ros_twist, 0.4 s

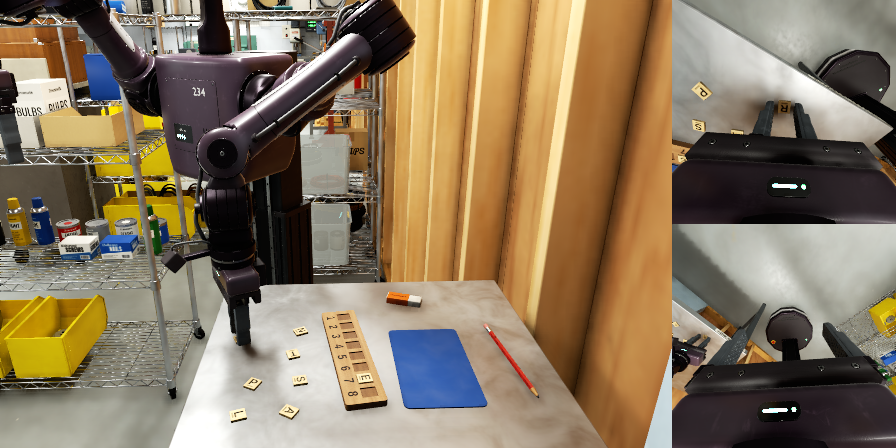R 531 15 1190, 0 0 -100, 0 -100 0, 110. L 390 372 917, 0 0 -100, -49 -87 0, 28. Camera 853 889 1361, -76 -54 -36, -58 82 -1

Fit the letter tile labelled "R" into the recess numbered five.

right_twist: {linear: {x: 0.000, y: 0.000, z: 0.000}, angular: {x: 0.00, y: 0.00, z: 0.00}}
right_gripper: {position: 0.110}
left_twist: {linear: {x: -0.001, y: 0.000, z: -0.008}, angular: {x: 0.00, y: 0.00, z: 0.00}}
left_gripper: {position: 0.028}
